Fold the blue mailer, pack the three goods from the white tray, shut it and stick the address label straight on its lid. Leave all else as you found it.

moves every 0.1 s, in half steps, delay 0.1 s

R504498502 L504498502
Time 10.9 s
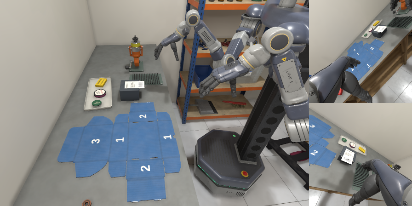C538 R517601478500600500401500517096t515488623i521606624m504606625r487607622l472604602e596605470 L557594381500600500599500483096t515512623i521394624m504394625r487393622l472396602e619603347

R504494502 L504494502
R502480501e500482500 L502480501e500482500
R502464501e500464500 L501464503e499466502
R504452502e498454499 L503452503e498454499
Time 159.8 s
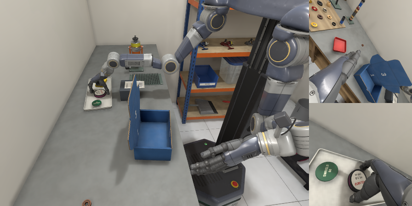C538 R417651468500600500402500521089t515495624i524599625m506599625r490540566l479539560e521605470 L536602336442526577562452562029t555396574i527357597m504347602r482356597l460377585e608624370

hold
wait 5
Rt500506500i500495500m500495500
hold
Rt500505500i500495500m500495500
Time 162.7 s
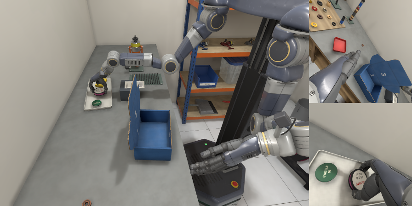C538 R417646468500600500402500521061t515509624i524585625m506585625r491541558l479540552e520605470 L536602336442526577562452562029t555396574i527357597m504347602r482356597l460377585e608624370

R572448463500496500500
R583456459500496500500
R584460456500496500500r500501499l500501499
R584460456501496498500
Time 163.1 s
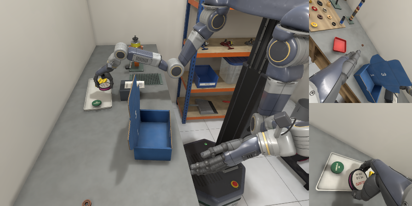C538 R430634461499600500402499519061t515509624i524585625m506585625r490542557l478541551e529612467 L536602336442525577562452562029t555396574i527357597m504347602r482356597l460377585e608624370

R588464457501494498500
R592468459499494497500
R594474462499494497500
R597484465501494498500
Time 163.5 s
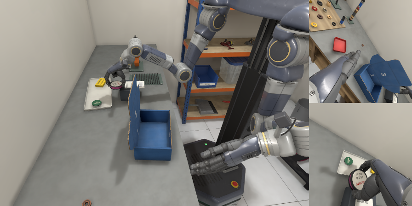C538 R450626451499600500401499516061t515509624i524585625m506585625r490542556l478542551e539617466 L536603336442525577562452562029t555396574i527357597m504347602r482356597l460377585e608624370

R598492468501492498500
R599498471501492498500
R601500471499492497500
R601500473498490499500
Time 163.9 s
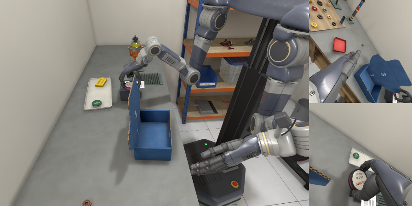C538 R471624444499600500401499510061t515509624i524585625m506585625r490542556l478542551e552622468 L536603336442525577562452562029t555396574i527357597m504347602r482356597l460377585e608624370

R601502471500490500500
R600502469501492498500
R589502455501492498500
R572502433501492498500
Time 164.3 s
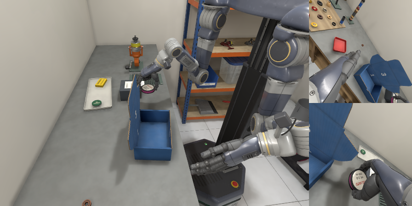C538 R493624437499600500400499504061t515509624i524585625m506585625r490542556l478542551e565625474 L536602336442525577562452562029t555396574i527357597m504347602r482356597l460377585e608624370

R547502416501492498500
R520502406498494499500
R503502401498494499500
R496502398
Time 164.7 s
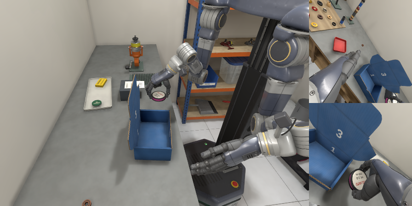C538 R504625419499600500400499498061t515509624i524585625m506585625r490542556l478542551e562624471 L536603336442525577562452562029t555396574i527357597m504347602r482356597l460377585e608624370

R493502399500496500500
R493500399500494500500
R492500401
R492500401497496501500
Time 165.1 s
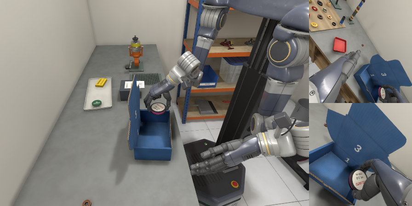C538 R502625396500600501400500494061t515509624i524585625m506585625r490542556l478542551e552620457 L536603336442525577562452562029t555396574i527357597m504347602r482356597l460377585e608624370

R492502401497494501500
R492502401
R493500425498496499500
R497498466
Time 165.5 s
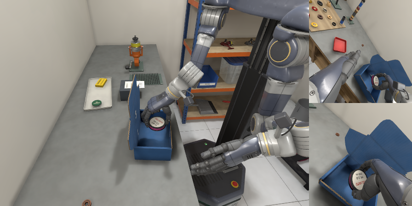C538 R500626373500600501400500491061t515509624i524585625m506585625r490542556l478542551e546612442 L536603336442525577562452562029t555396574i527357597m504347602r482356597l460377585e608624370

hold
hold
hold
hold
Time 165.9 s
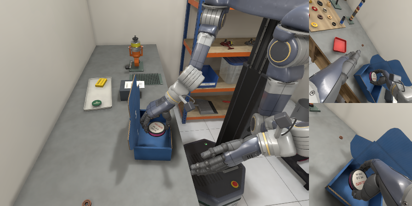C538 R500626369500600500400500490061t515509624i524585625m506585625r490542556l478542551e545610440 L536602336442525577562452562029t555396574i527357597m504347602r482356597l460377585e608624370

hold
R501500503
R500500504
hold
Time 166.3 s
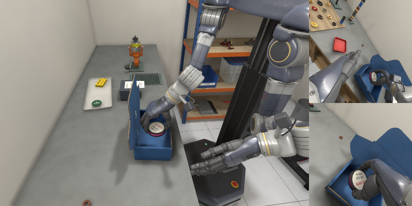C538 R500626369500600500400500490061t515509624i524585625m506585625r490542556l478542551e545610440 L536603335442525577562452562029t555396574i527357597m504347602r482356597l460377585e608624370

hold
hold
R495534502
R490570504
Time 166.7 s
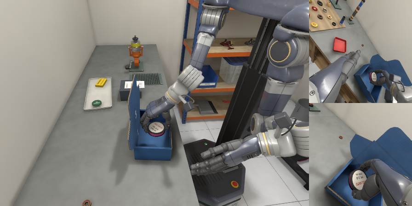C538 R500627369500600500401500490061t515509624i524585625m506585625r490542556l478542551e545610440 L536603336442525577562452562029t555396574i527357597m504347602r482356597l460377585e608624370

R493578506
R498570504
R501560503
R503546503
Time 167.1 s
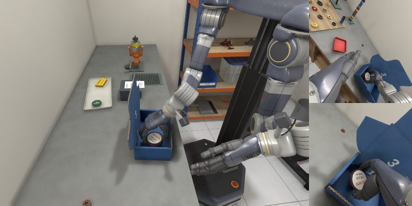C538 R498644369500600500400500490061t515509624i524585625m506585625r490542556l478542551e547613444 L536603336442525577562452562029t555396574i527357597m504347602r482356597l460377585e608624370

R501534503
R501524503
R501512503
hold
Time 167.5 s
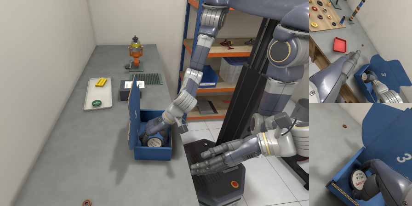C538 R498651369500600500400500490061t515509624i524585625m506585625r490542556l478542551e549615446 L536603336442525577562452562029t555396574i527357597m504347602r482356597l460377585e608624370

hold
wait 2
Rt500510500i500494500m500495500r500501500
Rt500503500i500498500m500498500r500501500
Rt500499500i500501500m500501500r500499500
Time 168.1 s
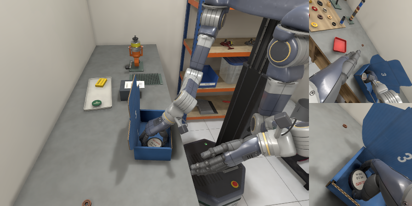C538 R498651369500600500400500490062t515508624i524585625m506585625r490543556l478542551e549615446 L536603336442525577562452562029t555396574i527357597m504347602r482356597l460377585e608624370

Rt500498500i500502500m500502500r500499500
Rt500498500i500503500m500503500
Rt500497500i500504500m500504500
Rt500492500i500508500m500508500r500500503l500498504
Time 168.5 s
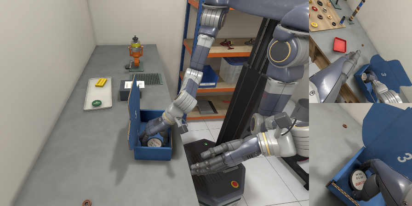C538 R498651369500600500400500490068t515505624i524589625m507588625r490542556l478542551e549615446 L536603336442525577562452562029t555396574i527357597m504347602r482356597l460377585e608624370

Rt500494500i500506500r500499504l500499503
Rr500499507l501498506
Rl500500503
Rr500499504l500500503
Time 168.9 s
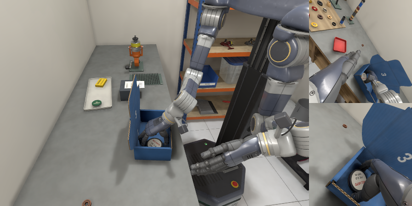C538 R498651369500600500400500490081t515499624i524595625m507595625r490541562l478540556e549615446 L536603336442525577562452562029t555396574i527357597m504347602r482356597l460377585e608624370

Rr500500502l500500502
Rr500500502
hold
R501496503l501500501
R501476503
R502450501l500499501
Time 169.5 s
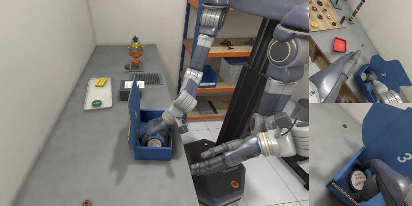C538 R498651369500600500400500490081t515499624i524595625m507595625r490540566l478540558e549615446 L536603336442525577562452562029t555396574i527357597m504347602r482356597l460377585e608624370

R504424502l500499501
R507406505
R507404518500502500500
R508418538
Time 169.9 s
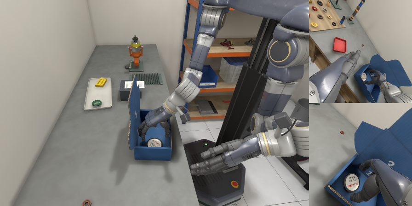C538 R499636370500600500400500490081t515499624i524595625m507595625r490540566l479539560e547612443 L536603336442525577562452562029t555396574i527357597m504347602r482356597l460377585e608624370

R510452569500502500500
R512486594500504500500
R512500605502504501500
R511500607502504501500
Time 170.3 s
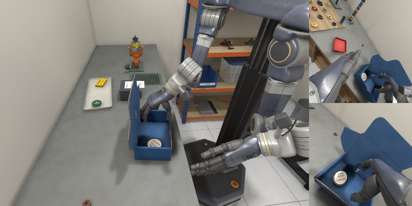C538 R501624383500600499400500492081t515499624i524595625m507595625r490540566l479539560e548616449 L536603335442525577562452562029t555396574i527357597m504347602r482356597l460377585e608624370

R512500605501504498500
R512502605501504498500
R510502604502504501500
R507500605502504501500
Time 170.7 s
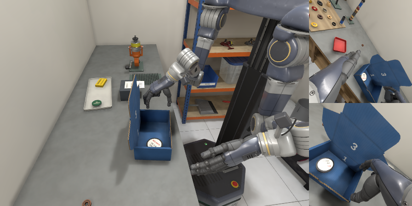C538 R503624406500600499400500495081t515499624i524595625m507595625r490540566l479539560e556622463 L536603336442525577562452562029t555396574i527357597m504347602r482356597l460377585e608624370

R501500605500506500500
R491500603
R470500596503504499500
R450502587503504499500
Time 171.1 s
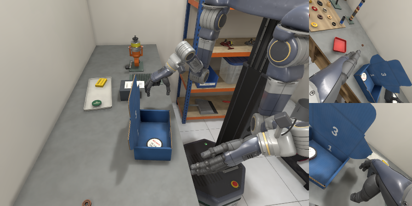C538 R503624429500600499400500498081t515499624i524595625m507595625r490540566l479539560e567625475 L536602336442525577562452562029t555396574i527357597m504347602r482356597l460377585e608624370

R434502574500504500500
R422502565499504502500
R417500562501504503500
R418500561502504501500
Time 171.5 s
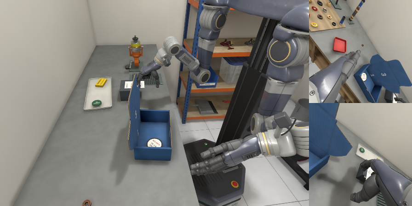C538 R488625447500600500400500502081t515499624i524595625m507595625r490540566l479539560e566625475 L536603336442525577562452562029t555396574i527357597m504347602r482356597l460377585e608624370

R418500561500504500500
R416500560499504502500
R418500561499504502500
R418500559
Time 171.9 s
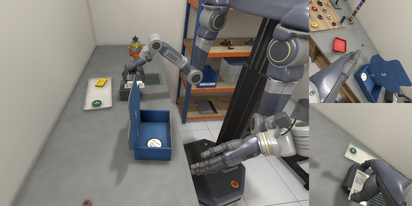C538 R469625460500600500400500504081t515499624i524595625m507595625r490540566l479539560e554623471 L536603336442525577562452562029t555396574i527357597m504347602r482356597l460377585e608624370

R418500559501504503500
R418502561
R418502559500504500500
R417500558500504500500
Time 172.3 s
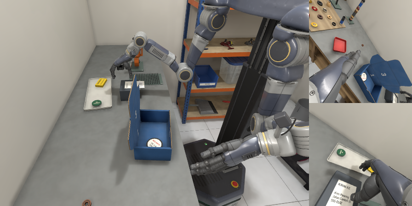C538 R450626473500600500400500507081t515499624i524595625m507595625r490540566l479539560e540618471 L536603336442525577562452562029t555396574i527357597m504347602r482356597l460377585e608624370

R417500558501504503500
R418500559501504503500
R418500559501504503500
R417500558501504503500
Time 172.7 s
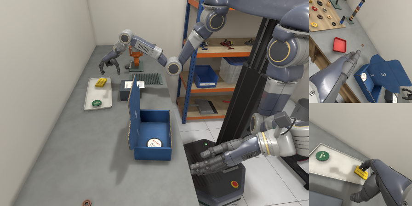C538 R431626487501600500400501509081t515499624i524595625m507595625r490540566l479539560e525609474 L536602336442526577562452562029t555396574i527357597m504347602r482356597l460377585e608624370

R417500558499504502500
R423500554500504500500
R454500532
hold
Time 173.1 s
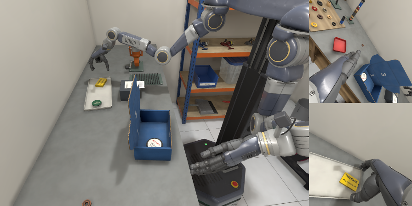C538 R413626500501600499401501512081t515499624i524595625m507595625r490540566l479539560e511595481 L536602336442526577562452562029t555396574i527357597m504347602r482356597l460377585e608624370

hold
R503498497501500503500
hold
hold
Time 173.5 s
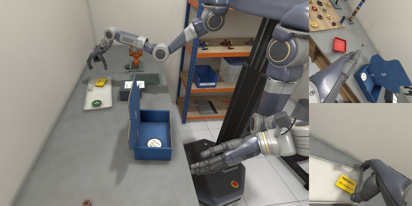C538 R411626501500600500401500512081t515499624i524595625m507595625r490540566l479539560e510594482 L536602336442525577562452562029t555396574i527357597m504347602r482356597l460377585e608624370

hold
R503498499
hold
R503496497
hold
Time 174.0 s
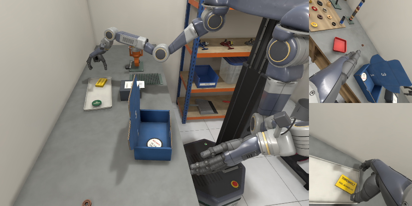C538 R411626501500600500401500512081t515499624i524595625m507595625r490540566l479539560e510594482 L536602336442526577562452562029t555396574i527357597m504347602r482356597l460377585e608624370

hold
hold
R503536497t500506500i500495500m500495500
R505572493
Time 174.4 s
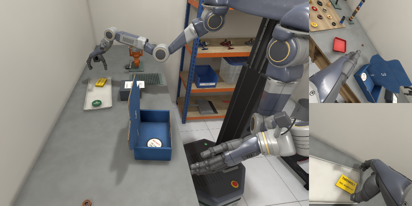C538 R411627500500600500401500512081t515499624i524595625m507595625r490540566l479539560e510594481 L536602336442526577562452562029t555396574i527357597m504347602r482356597l460377585e608624370

R505582493t500506500i500495500m500495500
R503570497t500502500i499500500m500499500
R504556500t500507500i499497500m500497500r500500499l500500499
R504544500t500501500i500497500r500499500l501500500
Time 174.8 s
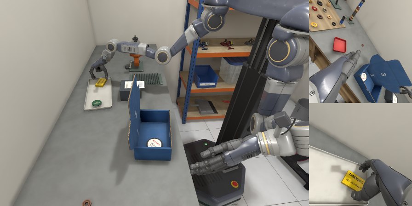C538 R412644499500600500401500512069t515505624i524590625m506590625r490540566l479539560e513598481 L536602336442526577562452562029t555396574i527357597m504347602r482356597l460377585e608624370

R503532499t500504500i500498500r499500500
R501522498t500498500r500500501
R503512499
R502502501
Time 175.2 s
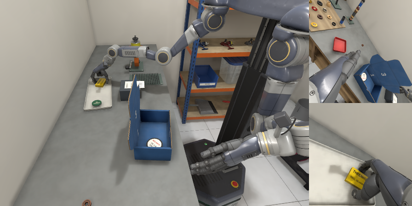C538 R412651499500600500401500512064t515508624i523588625m506587625r490540566l479539560e514599482 L536602336442526577562452562029t555396574i527357597m504347602r482356597l460377585e608624370

hold
hold
Rt500505500i500496500m500496500
Rt500506500i500495500m500495500
Rm500495500
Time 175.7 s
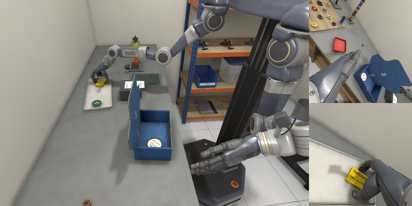C538 R412652499500600500401500512061t515509624i523585625m506585625r490540566l479539560e514599482 L536602336442526577562452562029t555396574i527357597m504347602r482356597l460377585e608624370

Rt500505500i500495500m500495500
Rt500504500i500495500m500495500
Rt500504500i500495500m500495500
Rt500504500i500495500m500495500
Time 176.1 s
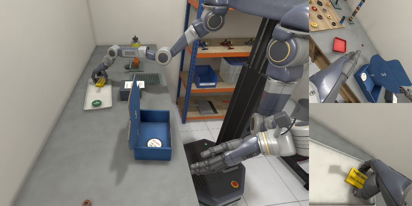C538 R412651499500600500401500512049t515515624i523579625m506579625r490540566l479539560e514599482 L536602336442526577562452562029t555396574i527357597m504347602r482356597l460377585e608624370

Rt500499500i500495500m500499500
Rt500502500i500499500m500499500
Rt500508499i500498499m500497499r500500498l500500498
Rt501514498i500496499m500494498r500500497l500500497
Rt501514498i500495499
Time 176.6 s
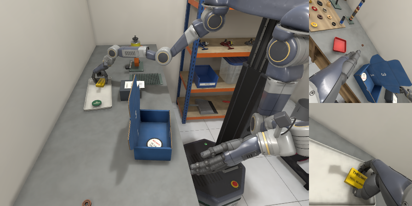C538 R412651499500600500401500512047t515515624i524577625m506577626r490540566l479539559e514599482 L536602336442526577562452562029t555396574i527357597m504347602r482356597l460377585e608624370

Ri499493499m500493498r500500497l501500497
Rr500500497
Rr500500497l501501498
Rr500500497l500500498
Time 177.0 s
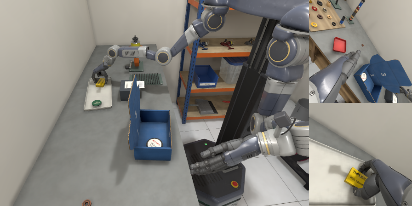C538 R412652499500600500401500512045t515516624i523577625m507577625r491540561l479539555e514599482 L536602336442526577562452562029t555396574i527357597m504347602r482356597l460377585e608624370

hold
R503492499r500501497l500500498
R503466499
R510440498
R535434484r499501499l500501499
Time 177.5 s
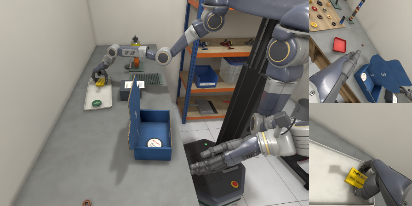C538 R412649499500600500401500512045t515516624i523577625m507577625r491541558l479539553e514599481 L536602336442526577562452562029t555396574i527357597m504347602r482356597l460377585e608624370

R563444470
R580454460
R585460458r500501499l500501499
R588462457501498498500
